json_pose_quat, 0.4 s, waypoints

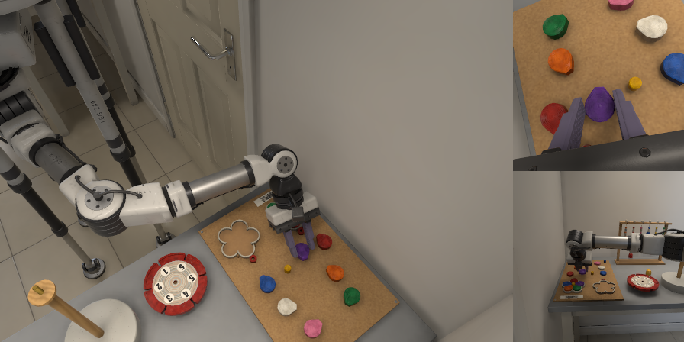R 718 519 39, 58 3 -82, 6 -100 1, 35. Base. Camera 1039 288 867, -55 21 -81, 38 92 -2
{"arm": {"position": [0.718, 0.519, 0.039], "rotation": [0.007, -0.953, -0.031, -0.302], "gripper": 0.035}, "base": [0.000, 0.000, 0.000]}

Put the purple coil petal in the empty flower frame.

{"arm": {"position": [0.707, 0.491, 0.069], "rotation": [0.060, -0.931, -0.201, -0.297], "gripper": 0.030}}
